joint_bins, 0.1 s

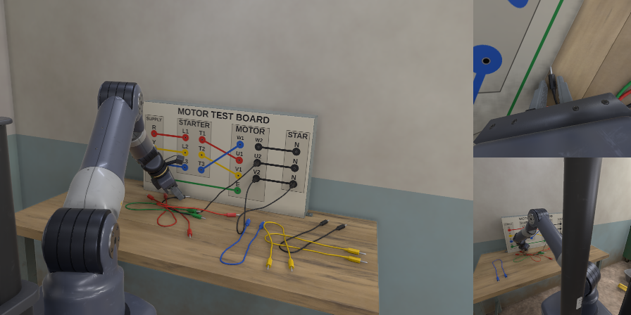R joints -21 57 62 -45 42 101, 713 137 20, 55 -30 -78, -70 -67 -24, 22. Torso joints 392. Base. Camera -459 -458 503, 92 30 -25, 32 -94 5

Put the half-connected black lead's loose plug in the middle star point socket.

128 128 128 128 127 129 51 128 128 128 128
